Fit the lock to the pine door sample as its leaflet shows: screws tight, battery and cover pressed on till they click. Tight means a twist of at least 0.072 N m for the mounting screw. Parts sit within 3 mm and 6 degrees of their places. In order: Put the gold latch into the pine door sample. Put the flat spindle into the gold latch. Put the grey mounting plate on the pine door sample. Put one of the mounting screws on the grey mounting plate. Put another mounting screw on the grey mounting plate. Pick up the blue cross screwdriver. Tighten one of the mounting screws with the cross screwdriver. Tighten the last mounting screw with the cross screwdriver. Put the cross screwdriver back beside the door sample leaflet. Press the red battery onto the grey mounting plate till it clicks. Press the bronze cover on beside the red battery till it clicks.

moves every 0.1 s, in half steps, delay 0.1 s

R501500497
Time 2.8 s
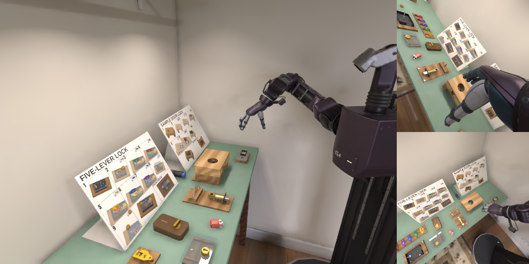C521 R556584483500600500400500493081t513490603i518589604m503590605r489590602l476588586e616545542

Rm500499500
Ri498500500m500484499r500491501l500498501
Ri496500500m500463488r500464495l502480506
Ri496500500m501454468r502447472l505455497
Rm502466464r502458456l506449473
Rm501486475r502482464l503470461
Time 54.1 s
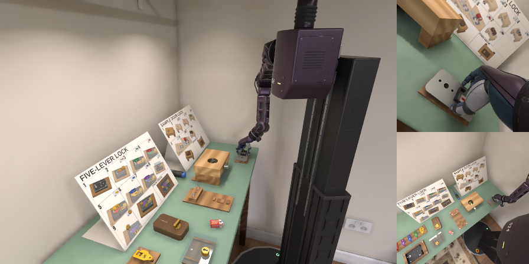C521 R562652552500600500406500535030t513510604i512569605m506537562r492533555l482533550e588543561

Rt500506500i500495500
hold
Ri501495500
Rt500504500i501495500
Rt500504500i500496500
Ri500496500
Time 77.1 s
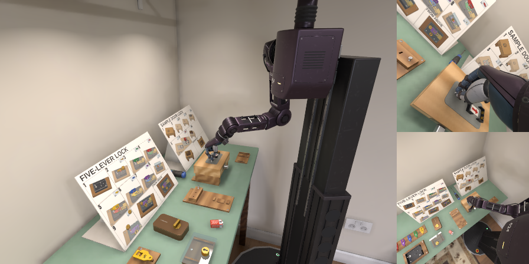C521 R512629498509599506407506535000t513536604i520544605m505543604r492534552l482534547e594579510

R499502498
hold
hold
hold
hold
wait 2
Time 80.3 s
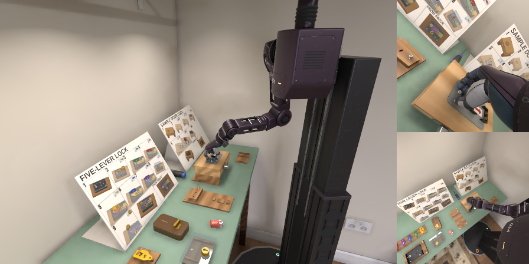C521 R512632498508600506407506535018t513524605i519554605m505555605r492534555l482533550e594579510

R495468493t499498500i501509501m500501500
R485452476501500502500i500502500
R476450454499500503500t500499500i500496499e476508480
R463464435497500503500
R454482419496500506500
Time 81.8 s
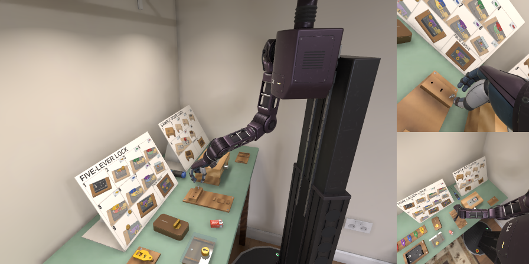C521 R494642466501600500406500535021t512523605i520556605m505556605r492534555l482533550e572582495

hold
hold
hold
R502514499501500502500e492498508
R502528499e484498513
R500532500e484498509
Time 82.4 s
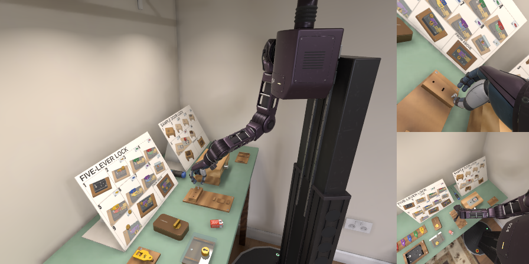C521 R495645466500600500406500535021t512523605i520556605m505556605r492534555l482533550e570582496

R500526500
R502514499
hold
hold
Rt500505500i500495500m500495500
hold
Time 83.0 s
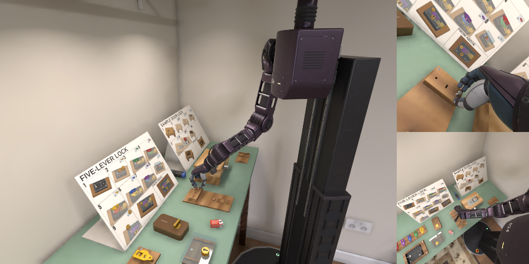C521 R495648466500600500406500535020t512523605i520556605m505556605r492534555l482533550e569582496

Rt500505500i500495500m500495500
Rt500505500i500494500m500495500
Rt500505500i500495500m500495500
Rt500505500i500494500m500495500
Rt500505500i499494500m500495500
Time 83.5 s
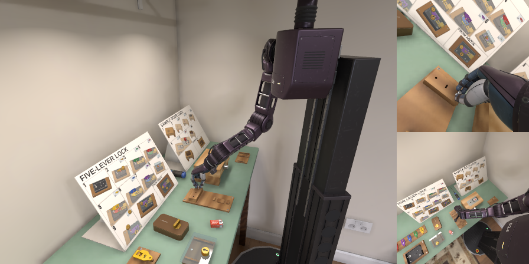C521 R495648466500600500406500535004t513531605i520547606m505547605r492534555l482533550e569582496

Rt500503499i499498499m500499499
Rt501505498i499498499m500499499r500500499l500500499
Rr500500498l500500498
hold
Ri499498499m500498499r500500498l501501498
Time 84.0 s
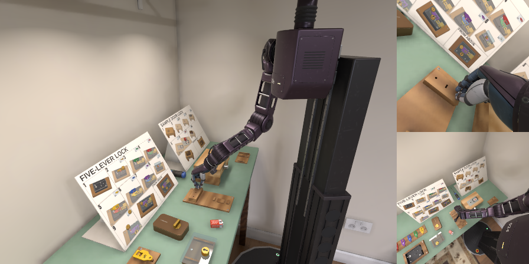C521 R495648466500600500406500535002t513532605i520546606m505547606r492534554l482533548e569582496

hold
R499498498
R499490498
R499480498
R501472497
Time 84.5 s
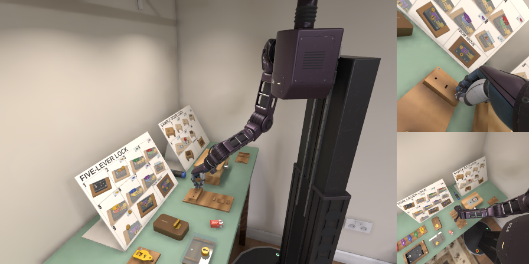C521 R495647466500600500406500535002t513532605i520546606m505546605r492534552l482534547e569582497

R502466499
R503454501
R505440507500498500500t499503499r500501499
R507424517500496500500
R512414523500494500500
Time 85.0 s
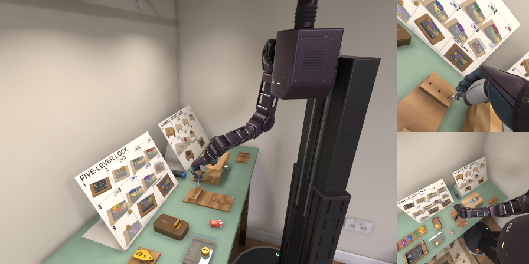C521 R495634468500600500406500534002t512532605i520546606m505546605r492534552l482534547e573582501

R515410530500492500500
R520412537500488500500e527496532
R530436555501484497500e549496529
R540462577502480499500e568490536
R545484589500478500500e570478566
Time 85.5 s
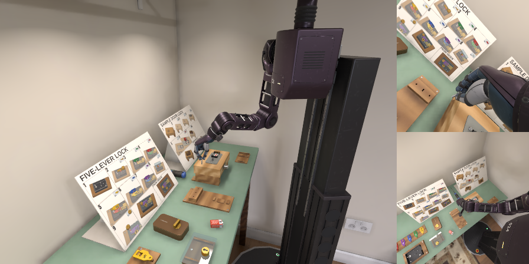C521 R501614479500600500403500524002t512532605i520546606m505546605r492535552l482534547e583580510

R546496591500478500500e560464594
R544510588500478500500
R541522580500480500500
R531534561502484499500
R521544539502490499500
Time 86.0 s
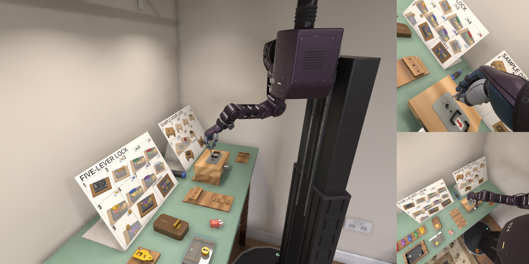C521 R512616502500600500400500504002t512532605i520546606m505546605r492535552l482534547e596569533

R511544519500494500500
R502536506500498500500
R500520500t501504499
R499506498
hold
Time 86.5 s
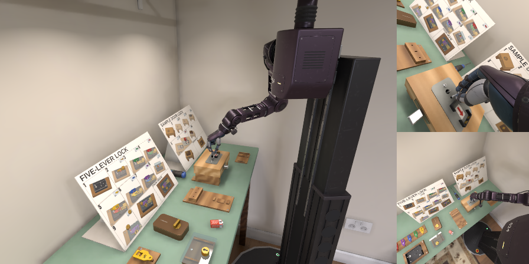C521 R514624506500600500400500501002t512532605i520546606m505546605r492535552l482534547e598568534

hold
hold
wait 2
R501504497498500505500
R502508499498500510500
R504506498499500509500
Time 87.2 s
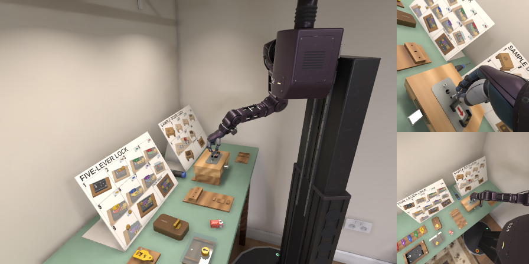C521 R514625506498600499400498501002t512532605i520546606m505546605r492535552l482534547e600568533

R501502497
hold
hold
hold
hold
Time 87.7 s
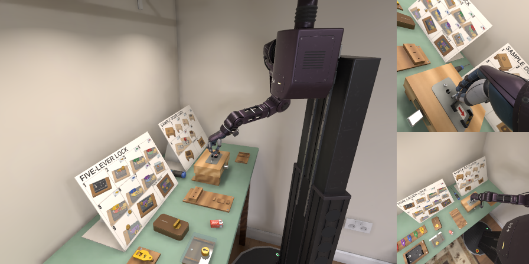C521 R515625506495600499400495501002t512532605i520546606m505546605r492535552l482534547e601568533

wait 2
R499502498
R497504499
R497504499
R499504498
hold
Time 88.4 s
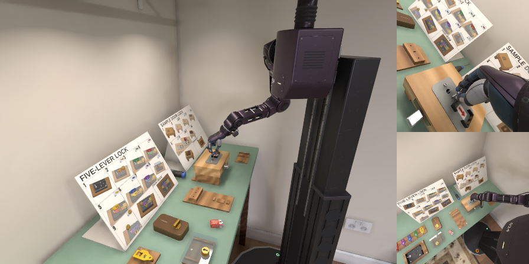C521 R515626506495600499400495501002t512532605i520546606m505546605r492535552l482534547e600568533

R499502498
hold
hold
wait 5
R499502498
R499506498
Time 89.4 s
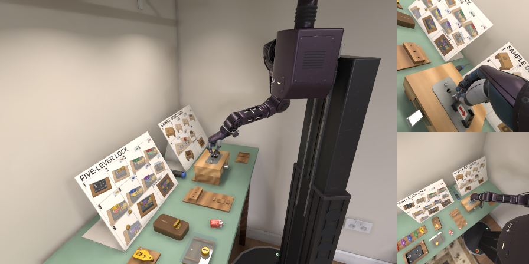C521 R515627506495600499400495501002t512532605i520546606m505546605r492535552l482534547e600568533

R499508498
R499508498
R499508498
R499508498
R499506498
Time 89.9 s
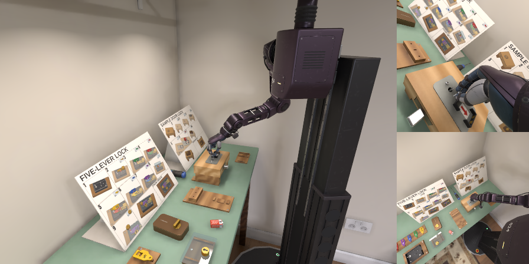C521 R515629506495600499400495501002t512532605i520546606m505546605r492535552l482534547e600569532

R499504498
hold
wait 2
Rt500502500i500499500m500499500
Rt500499500i500499500m500499500
Rt500498500i500502500m500502500
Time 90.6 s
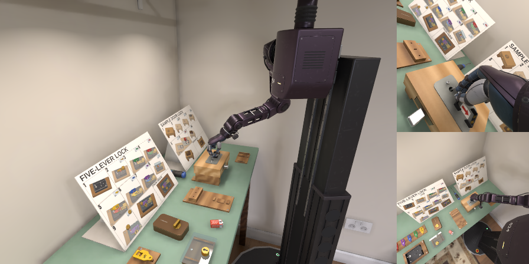C521 R515629506495600499400495501003t512531605i520546606m505547606r492535552l482534547e600569532

Rt500496500i500504500m500505500
Rt500493500i500510500m500509500r500500501l500500501
Ri500508500m500507500r500500502
Rt500497500i500504500m500503500l500499502
Rr500500502l500499502
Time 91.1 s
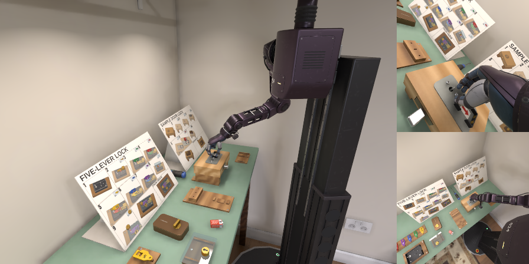C521 R515629506495600499400495501018t512525605i520555606m505555606r492535553l482534548e600569532

hold
Rl500500501
Rr500499501
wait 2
R498482496t500499499i500500499
R493462494500496500500t500494499i500504499m500504499
R478448485502490499500t500486500i500514500m500514500
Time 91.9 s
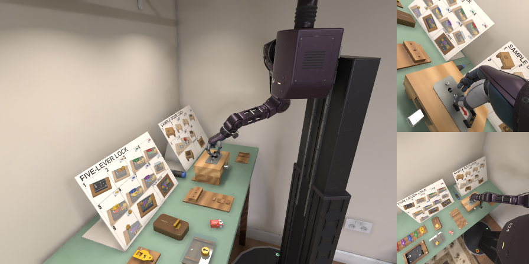C521 R514625506495600499400495500020t512523604i520555605m505556605r492534555l482533550e600568533

R460442478502482499500m500513500
R443436470504474498500
R435436465504470498500
R431436460504468498500
R431434460504468498500
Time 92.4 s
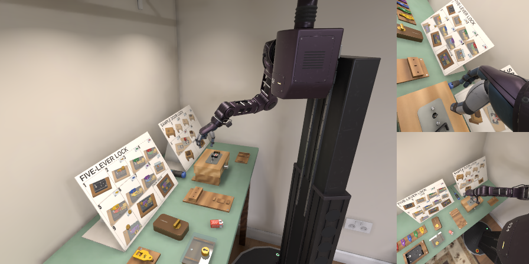C521 R500610499496600501403496478046t512510605i520568606m505568605r492534555l482533550e581567540

R431432460504468500500
R431432462503468501500
R433434461503466501500
R433434461504468500500
R436438462504470500500e409470491
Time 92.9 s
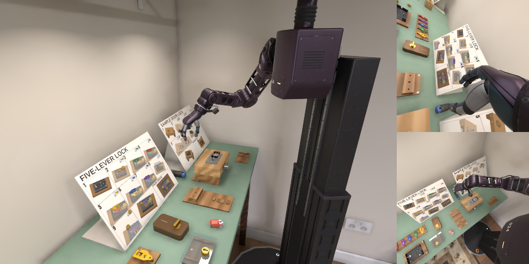C521 R483592489495600504413497450046t512510605i520568606m505568605r492534555l482533550e556563540

R441442464503472501500e412458499
R451450471501476502500e426452506
R462460477501482502500e443458505
R479476487501490502500
R495490493500496500500
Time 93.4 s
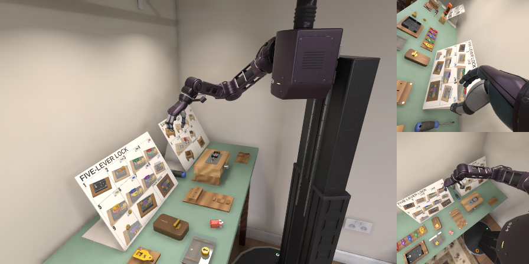C521 R471581482493600505424498435046t512510605i520568606m505568605r492534555l482533550e538553540

hold
hold
hold
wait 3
R504500498
hold
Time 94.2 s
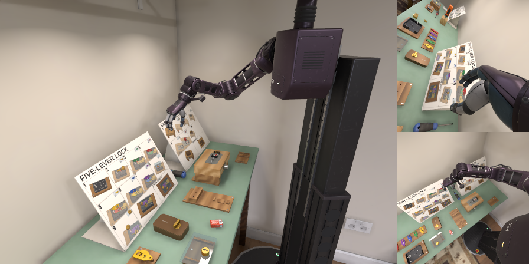C521 R471581482493600505425498434046t512510605i520568606m505568605r492534555l482533550e538553540

hold
hold
B498497500
B492489500
B483477501
B475466502
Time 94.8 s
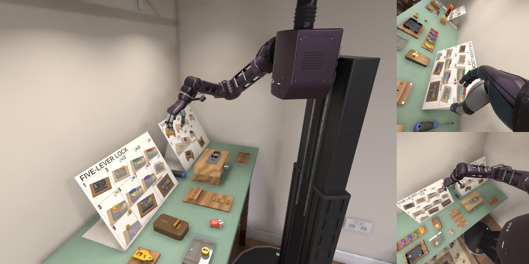C521 R472581484494600505425498434046t512510605i520568606m505568605r492534555l482533550e542553545

B469458502
B466453502
B465453502
B467455502
B472462502
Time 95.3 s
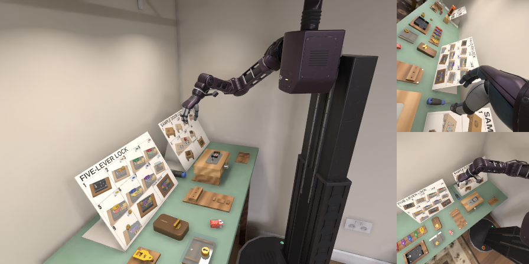C521 R489581509493600504425498434046t512510605i520568606m505568605r492534555l482533550e558553569

B479471501
B487482501
hold
hold
hold
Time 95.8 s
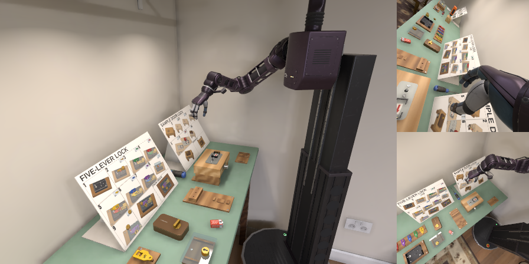C521 R497581520493600504426498433046t512510605i520568606m505568605r492534555l482533550e563553577

hold
hold
hold
hold
hold
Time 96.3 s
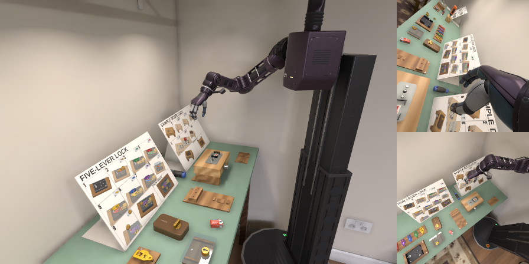C521 R496581520493600504425498433046t512510605i520568606m505568605r492534555l482533550e563553578

R500500496
R501504497
R502512499e501512502
R502526499e501528502
R502538499e501540502
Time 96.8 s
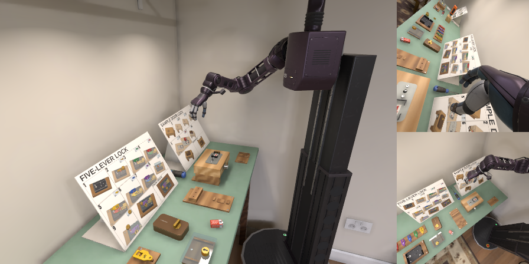C521 R496583519493600504425498433046t512510605i520568606m505568605r492534555l482533550e563556578

R501548497e503544501
R501552497e504546500
R501550497e502546499
R501542497e500544500
R501540497e501542502
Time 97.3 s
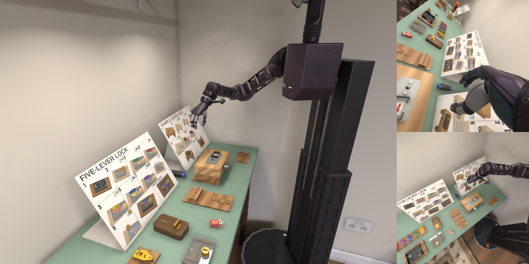C521 R496596519493600504426498433046t512510605i520568606m505568605r492534555l482533550e563568577

R501542497e501542502
R502542499e501542502
R502542499e501544502
R501542497e500544500
R501540497e500542500
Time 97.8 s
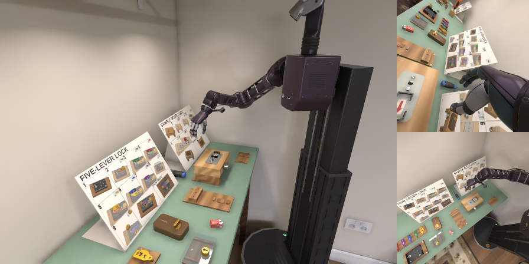C521 R496607519493600504425498433046t512510605i520568606m505568605r492534555l482533550e564579577

R501542497e500542500
R501544497e501544502
R501542497e501544502
R502540499e501542502
R502538499e501540502
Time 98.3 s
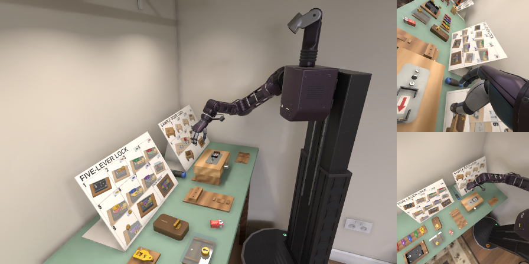C521 R496618519493600504425498433046t512510605i520568606m505568605r492534555l482533550e563590577

R501530497e496538502
R501514497e496522502
hold
hold
hold
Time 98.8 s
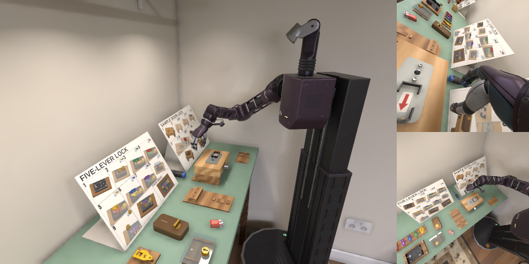C521 R496623519493600504425498433046t512510605i520568606m505568605r492534555l482533550e563595578

hold
hold
R484508489500492500500
R468516481503484501500
R451522471503478503500
